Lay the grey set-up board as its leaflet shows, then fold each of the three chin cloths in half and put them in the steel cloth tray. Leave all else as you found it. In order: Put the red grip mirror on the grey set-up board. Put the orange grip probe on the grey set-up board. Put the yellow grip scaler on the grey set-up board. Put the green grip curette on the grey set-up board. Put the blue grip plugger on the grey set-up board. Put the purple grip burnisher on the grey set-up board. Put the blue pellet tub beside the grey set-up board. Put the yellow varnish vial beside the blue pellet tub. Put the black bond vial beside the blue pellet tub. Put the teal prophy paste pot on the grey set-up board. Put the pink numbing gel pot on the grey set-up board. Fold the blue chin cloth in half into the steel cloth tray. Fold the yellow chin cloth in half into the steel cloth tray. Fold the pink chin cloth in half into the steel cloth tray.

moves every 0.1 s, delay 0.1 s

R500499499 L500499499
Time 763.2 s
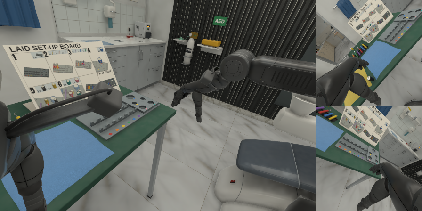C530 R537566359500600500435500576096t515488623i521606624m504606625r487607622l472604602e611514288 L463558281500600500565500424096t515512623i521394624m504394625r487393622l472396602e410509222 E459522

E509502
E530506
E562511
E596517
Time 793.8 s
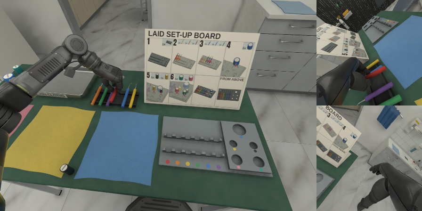C551 R626561316500600500510500599096t515488623i521606624m504606625r487607622l472604602e638532217 L457613358500600500401500511000t515458623i517448624m506455563r490457556l478459551e398573298 E506549

L500499495
L499499497
hold
hold
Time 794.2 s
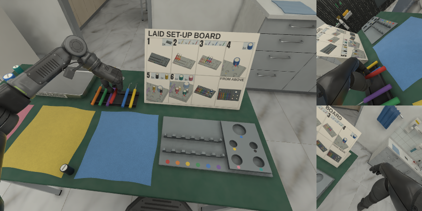C551 R626561316500600500510500599096t515488623i521606624m504606625r487607622l472604602e638532217 L458613357500600500401500511000t515458623i517448624m506455563r490457556l478459551e397573297 E506549

L501499496
L503499491
L505498482
L507497475
L508497471e486498487
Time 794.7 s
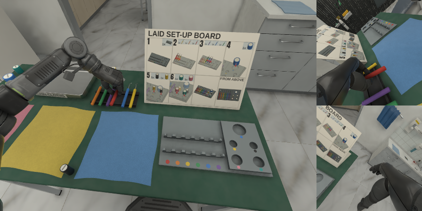C551 R626561316500600500510500599096t515488623i521606624m504606625r487607622l472604602e638532217 L459612353500600500401500511000t515458623i517448624m506455563r490457556l478459551e395573295 E506549

L509498471e487497488
L509498470499500499500
L509498470
L509498470
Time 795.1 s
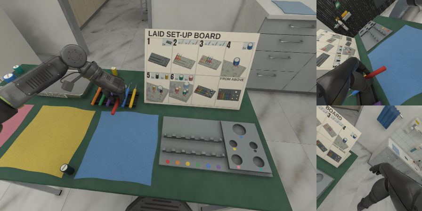C551 R626561316500600500510500599096t515488623i521606624m504606625r487607622l472604602e638532217 L463612341500600500401500511000t515458623i517448624m506455563r490457556l478459551e389573290 E506549

L510498471
L510498471
L511498473
L515498477
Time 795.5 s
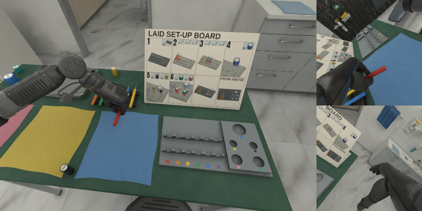C551 R626561316500600500510500599096t515488623i521606624m504606625r487607622l472604602e638532217 L467611329500600500401500511000t515458623i517448624m506455563r490457556l478459551e385573285 E506549

L520499481499499500500
L525500485
L528501488499499500500
L529501490498499500500
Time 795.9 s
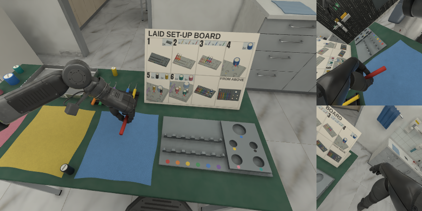C551 R626561316500600500510500599096t515488623i521606624m504606625r487607622l472604602e638532217 L475611321500600499400500510000t515458623i517448624m506455563r490457556l478459551e387574286 E506549

L529501490e516505515
L528500490499499499500
L527500489499498499500
L528501489
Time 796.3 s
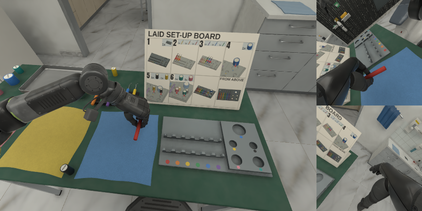C551 R626561316500600500510500599096t515488623i521606624m504606625r487607622l472604602e638532217 L487612316500600497400500508000t515458623i517448624m506455563r490457556l478459551e394577293 E506549

L528501489499499500500
L528501490499499500500
L528501490499499500500
L528501489499498500500
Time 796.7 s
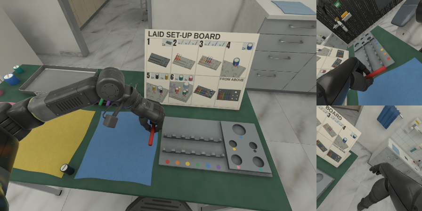C551 R626561316500600500510500599096t515488623i521606624m504606625r487607622l472604602e638532217 L499612312500600496400500506000t515458623i517448624m506455563r490457556l478459551e402580298 E506549

L526501490
L521504491
L514506494500499499500
L506507497
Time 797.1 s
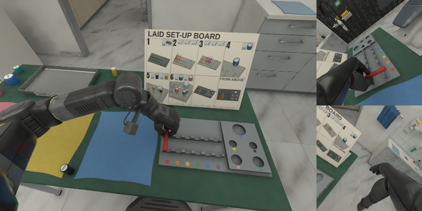C551 R626561316500600500510500599096t515488623i521606624m504606625r487607622l472604602e638532217 L510614307500600495400500505000t515458623i517448624m506455563r490457556l478459551e412583303 E506549

L501506499
hold
hold
hold
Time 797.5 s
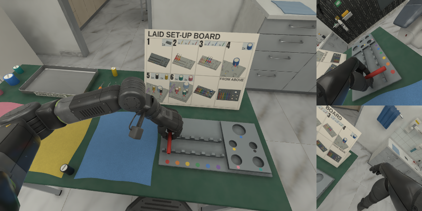C551 R626561316500600500510500599096t515488623i521606624m504606625r487607622l472604602e638532217 L512616307500600495400501504000t515458623i517448624m506455563r490457556l478459551e413585303 E506549

L499501500
L499502500
L499504500
L499506500
L499508501
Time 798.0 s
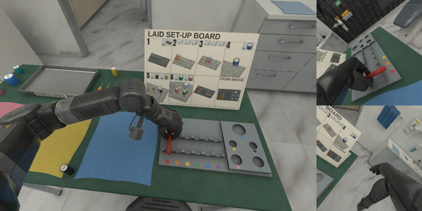C551 R626561316500600500510500599096t515488623i521606624m504606625r487607622l472604602e638532217 L512617307500600495400501504000t515458623i517448624m506455563r490457556l478459551e413585302 E506549

L499508501
L499507500
L499506500
L499504500
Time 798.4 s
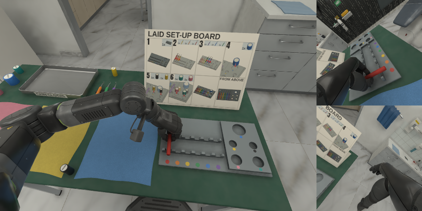C551 R626561316500600500510500599096t515488623i521606624m504606625r487607622l472604602e638532217 L512621307501600495400501504000t515458623i517448624m506455563r490457556l478459551e413587301 E506549

L499502500
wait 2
Lt501495498i501505498
Lt500498499i500502499
Lt500501500i500499500
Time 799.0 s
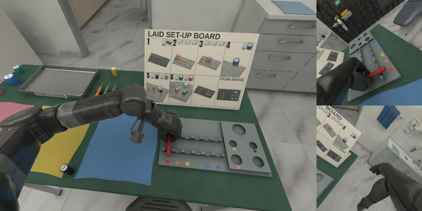C551 R626561316500600500510500599096t515488623i521606624m504606625r487607622l472604602e638532217 L512622307500600495400501504000t515458623i517448624m506455563r490457556l478459551e412587301 E506549

Lt500501500i500499500
Lt500504500i499496500m500500502r500501501l500501501
Lt500508501i499492501m500499504r500500503l501502503
Lt500509501i499492501m500501506r500501505l501501505
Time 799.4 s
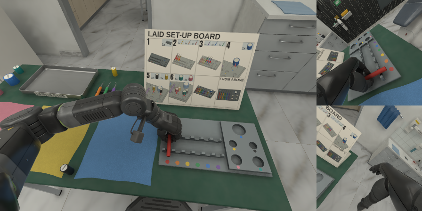C551 R626561316500600500510500599096t515488623i521606624m504606625r487607622l472604602e638532217 L512622307500600495400501504000t515462623i516445624m507455564r490457557l478459551e412587301 E506549

Lt500509502i499494501m500501503r500501503l500501503
Lt500508502i499496501m500502505r500503504l500500502
Lt500507501i499496501r500501504l500500502
Lm500501504r500501505
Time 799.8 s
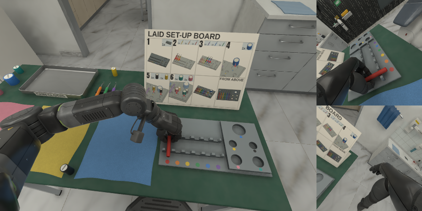C551 R626561316500600500510500599096t515488623i521606624m504606625r487607622l472604602e638532217 L512622307501600495400501504007t515469624i515438625m507456571r490460562l478461556e412587301 E506549

Lt500505501i500497501r500500502l500500502
Lr500500502
Li499497500m500499501l500500502
Lt499502500i499497500
L499500500l501500501
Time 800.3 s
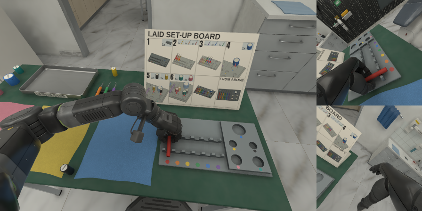C551 R626561316500600500510500599096t515488623i521606624m504606625r487607622l472604602e638532217 L512622307501600495400501504011t515472625i515436626m507457574r490460566l478461558e413587301 E506549

L498494500t499501500i500501500
L497487501
L490479505t501496499i501504499r500500499
L480476510t500497500i500501500
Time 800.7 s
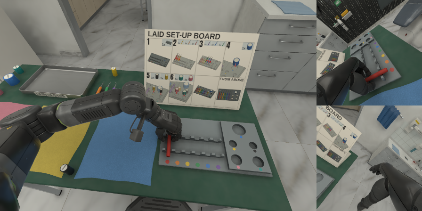C551 R626561316500600500510500599096t515488623i521606624m504606625r487607622l472604602e638532217 L512619307500600495400501504013t515473625i515435626m507456574r490460566l479461559e412586302 E506549

L467481516t500498500
L457490521
L452495524
L452496525e470485483
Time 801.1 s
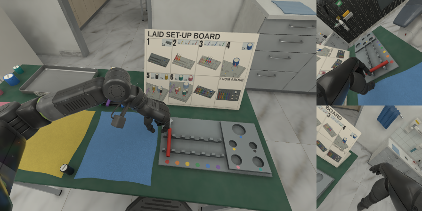C551 R626561316500600500510500599096t515488623i521606624m504606625r487607622l472604602e638532217 L500612313501600495400501504009t515470624i515436626m507456574r490460566l479461559e403580299 E506549

L453497526
L454497528500501501500
L456498530
L457500533501502501500
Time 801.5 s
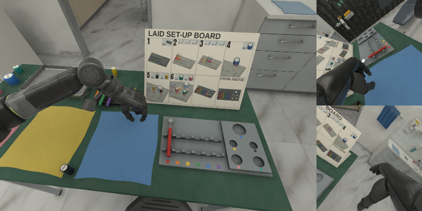C551 R626561316500600500510500599096t515488623i521606624m504606625r487607622l472604602e638532217 L481611324500600495400501504009t515471624i515436626m507456574r490460566l479461559e392575291 E506549

L459500534
L458500535501502500500
L459500534502502500500
L458500535
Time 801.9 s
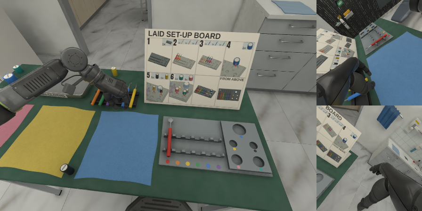C551 R626561316500600500510500599096t515488623i521606624m504606625r487607622l472604602e638532217 L463611338500600496400500507009t515471624i515436626m507456574r490460566l479461559e389573289 E506549

L459500535501502501500
L459500534501502501500
L459500534502502501500e508492512
L461500533e511491514
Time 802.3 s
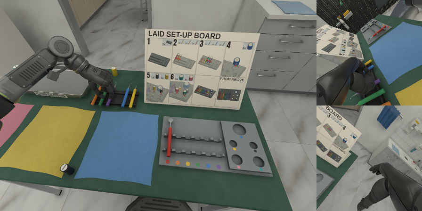C551 R626561316500600500510500599096t515488623i521606624m504606625r487607622l472604602e638532217 L446611353500600497400500509009t515471624i515436626m507456574r490460566l479461559e390572291 E506549

L468504527501501501500e513494514
L477508519501501501500
L487512510
L495510503
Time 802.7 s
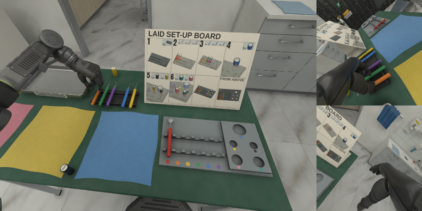C551 R626561316500600500510500599096t515488623i521606624m504606625r487607622l472604602e638532217 L433613364500600499401500511009t515471624i515436626m507456574r490460566l479461559e395569297 E506549

L499506499
L500502499
hold
hold
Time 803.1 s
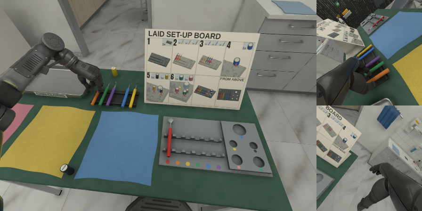C551 R626561316500600500510500599096t515488623i521606624m504606625r487607622l472604602e638532217 L432616365499600499401499511009t515471624i515436626m507456574r490460566l479461559e396570297 E506549

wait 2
L499505499501500499500
L499510499
L499512498
L499509499
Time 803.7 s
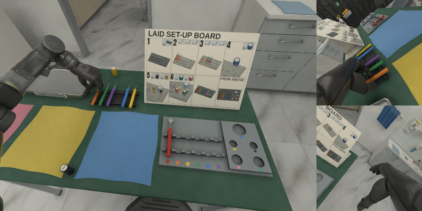C551 R626561316500600500510500599096t515488623i521606624m504606625r487607622l472604602e638532217 L432618365500600500401500511009t515471624i515436626m507456574r490460566l479461559e396571297 E506549

L499505499500500499500
hold
hold
hold
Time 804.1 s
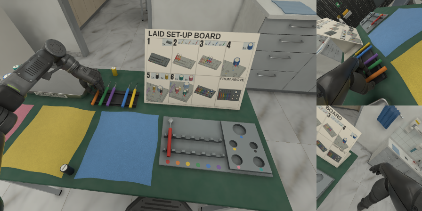C551 R626561316500600500510500599096t515488623i521606624m504606625r487607622l472604602e638532217 L431621365501600500401501511009t515471624i515436626m507456574r490460566l479461559e396573296 E506549

Lt500495500i501506500
hold
Lt500495500i501506500
Lt500495500i500506500
Lt500497499i500504499
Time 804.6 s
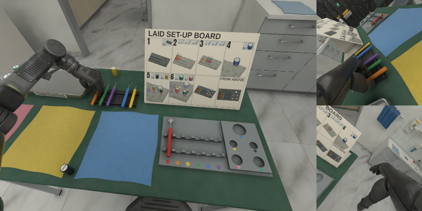C551 R626561316500600500510500599096t515488623i521606624m504606625r487607622l472604602e638532217 L431621365501600500401501511003t515467625i516441626m507456574r490460566l479461559e396572296 E506549

Lt501493498i501508497m500500498r500500499l500500499
Lt501489496i502511495m500500497r500500497l500500497
Lt501488496m500500497
Lt501487496i502511496m500500497r500500497l501499498
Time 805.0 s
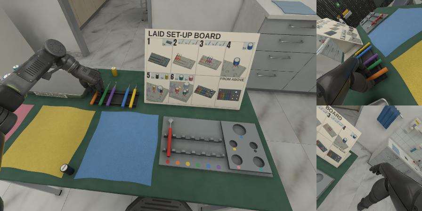C551 R626561316500600500510500599096t515488623i521606624m504606625r487607622l472604602e638532217 L431621365501600500401501511001t515466625i516444625m507456572r490460564l479460558e396572296 E506549

Lm500500497r500500497l501499498
Lm500500497l501499498
Lm500500497r500500497l500500498
hold
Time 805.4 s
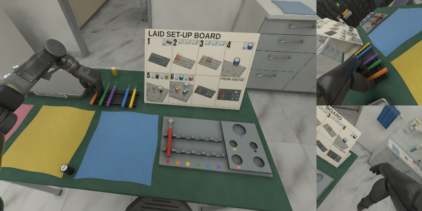C551 R626561316500600500510500599096t515488623i521606624m504606625r487607622l472604602e638532217 L431621365501600500401501511000t515465624i516444625m507456568r490460561l479459554e396572296 E506549

Lm500500497r500499497l500500498
L499498500
L499495500m500500497l500499498
L500492499t502488496r499499499
L500490499
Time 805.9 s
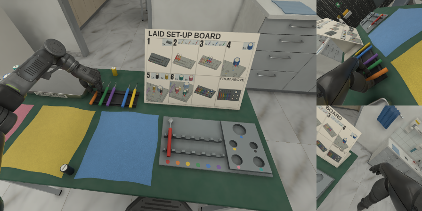C551 R626561316500600500510500599096t515488623i521606624m504606625r487607622l472604602e638532217 L431620365501600500401501511000t515465624i516444625m507456565r490459557l479459552e396572297 E506549

L500489499
L500489498m500499499r500499499
L500490497
L500492495
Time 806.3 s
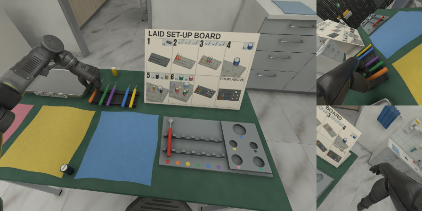C551 R626561316500600500510500599096t515488623i521606624m504606625r487607622l472604602e638532217 L432616365501600500401501511000t515465624i516443625m507455563r490458557l478458551e395571296 E506549

L502494493
L502495492
L502496493
L502497494
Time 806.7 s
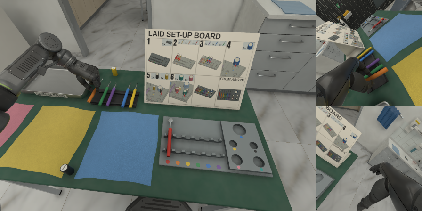C551 R626561316500600500510500599096t515488623i521606624m504606625r487607622l472604602e638532217 L432614363500600500401500511001t515465624i516443625m507455563r490458556l478458551e393571295 E506549

L502498496
hold
L499499499
hold
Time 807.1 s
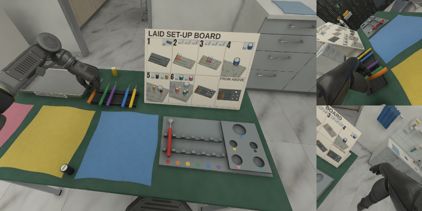C551 R626561316500600500510500599096t515488623i521606624m504606625r487607622l472604602e638532217 L433613361501600500401501511001t515465624i516443625m507455563r490458556l478458551e392571293 E506549

hold
hold
L503499496
L507499491
L514498483
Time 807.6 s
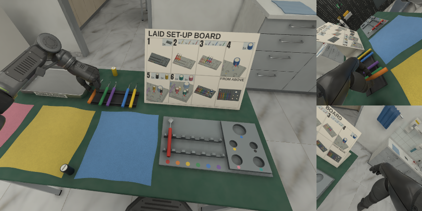C551 R626561316500600500510500599096t515488623i521606624m504606625r487607622l472604602e638532217 L434613360501600500401501511001t515465624i516443625m507455563r490458556l478458551e392571293 E506549

L520497477e488500487
L524498472e487499486
L525498471
L525498471
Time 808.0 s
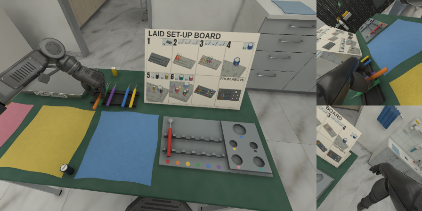C551 R626561316500600500510500599096t515488623i521606624m504606625r487607622l472604602e638532217 L442612350500600500401500511001t515465624i516443625m507455563r490458556l478458551e387571288 E506549

L524498472
L525498471
L524498471
L525497471
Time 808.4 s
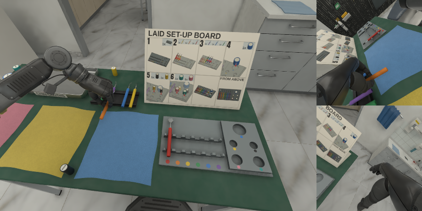C551 R626561316500600500510500599096t515488623i521606624m504606625r487607622l472604602e638532217 L453612338500600500401500511001t515465624i516443625m507455563r490458556l478458551e384571284 E506549

L525498472
L525498472
L525498473
L527499477
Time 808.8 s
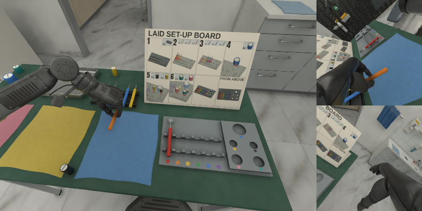C551 R626561316500600500510500599096t515488623i521606624m504606625r487607622l472604602e638532217 L463611327500600500401500511001t515465624i516443625m507455563r490458556l478458551e383572282 E506549

L531499481e509503510
L534499485
L536499488500499500500
L536501489
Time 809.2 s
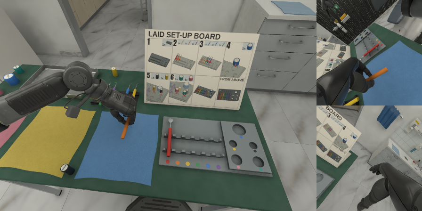C551 R626561316500600500510500599096t515488623i521606624m504606625r487607622l472604602e638532217 L477611319500600500401500511001t515465624i516443625m507455563r490458556l478458551e386574286 E506549

L536500490500499499500
L535500490500499499500
L535500490
L536500489500499500500
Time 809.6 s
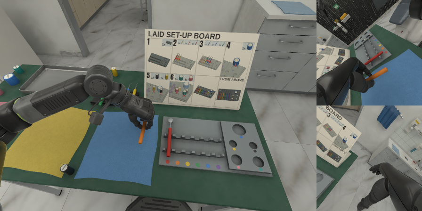C551 R626561316500600500510500599096t515488623i521606624m504606625r487607622l472604602e638532217 L492612315500600500400500509001t515465624i516443625m507455563r490458556l478458551e395578293 E506549

L536500489
L536500489500499500500
L535500489t503487496r500499500
L535500489500499499500e531504516
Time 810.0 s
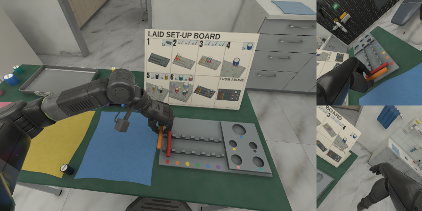C551 R626561316500600500510500599096t515488623i521606624m504606625r487607622l472604602e638532217 L507612310500600500400500508001t515465624i516443625m507455563r490458556l478458551e407582301 E506549

L532501490
L526503492500499499500
L518506495500499500500
L509508497
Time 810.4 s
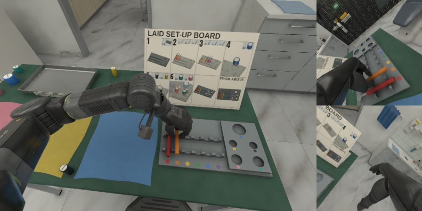C551 R626561316500600500510500599096t515488623i521606624m504606625r487607622l472604602e638532217 L520613306500600499400500507001t516465624i516443625m507455563r490457556l478458551e419583306 E506549

L502508499
hold
hold
hold
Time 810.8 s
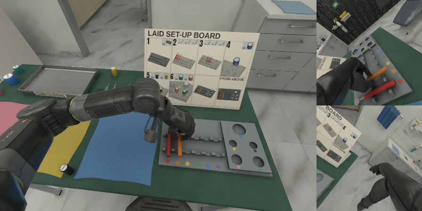C551 R626561316500600500510500599096t515488623i521606624m504606625r487607622l472604602e638532217 L521616306500600499400500507001t516465624i516443625m507455563r490457556l478458551e422585306 E506549

hold
L499500500500501499500
L499502501501502499500
L498505501501503500500
L498507501
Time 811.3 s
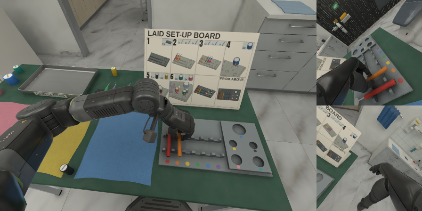C551 R626561316500600500510500599096t515488623i521606624m504606625r487607622l472604602e638532217 L521616306501600500400501509001t516465624i516443625m507455563r490457556l478458551e421585306 E506549

L499507500
L499506500500501500500
L499504500
L499502500
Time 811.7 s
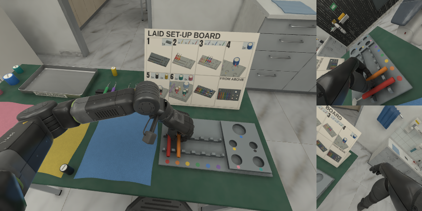C551 R626561316500600500510500599096t515488623i521606624m504606625r487607622l472604602e638532217 L521619306500600500401500511001t516465624i516443625m507455563r490457556l478458551e421586306 E506549

hold
Lt501488496
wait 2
Lt501494498i501506498
Lt501500500i500501500
L499500500t500501500i500499500
Lt500501500i500498500
Lt500502500i500498500
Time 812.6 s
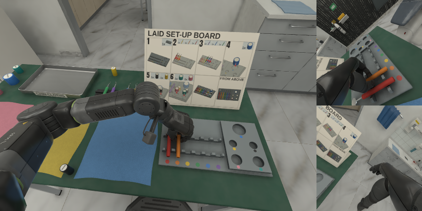C551 R626561316500600500510500599096t515488623i521606624m504606625r487607622l472604602e638532217 L521620306500600500401500511003t516467625i516442626m507455563r490457556l478458551e421587305 E506549

Lt500502500i499497500
Lt500503500i499497500
Lt500502500i499497500m500500502r500500503l500501503
Lt500501500m500501507r500502506
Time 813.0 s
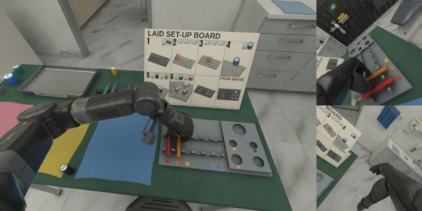C551 R626561316500600500510500599096t515488623i521606624m504606625r487607622l472604602e638532217 L521620306500600500401500511007t515469625i516439626m507455563r490457556l478458551e421587305 E506549

Li500498500m500501505r500501503l501503504
Lm499501507r500502504l501501504
Lr500501505l500501504
Lm500501504
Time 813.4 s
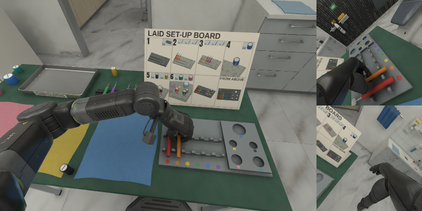C551 R626561316500600500510500599096t515488623i521606624m504606625r487607622l472604602e638532217 L521620306500600500401500511009t515470625i515437626m507456569r490459561l479461556e421587305 E506549

Lm500500502l500500502
Lm500500502
L499496500
L499489500
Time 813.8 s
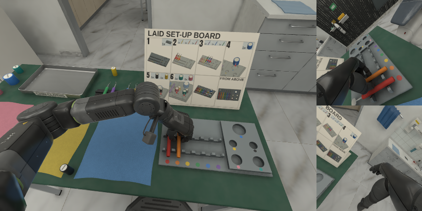C551 R626561316500600500510500599096t515488623i521606624m504606625r487607622l472604602e638532217 L521620306500600500401500511009t515470625i515436626m506457574r490459566l478461559e421587305 E506549

L494483502
L484480506
L470483512
L459490517
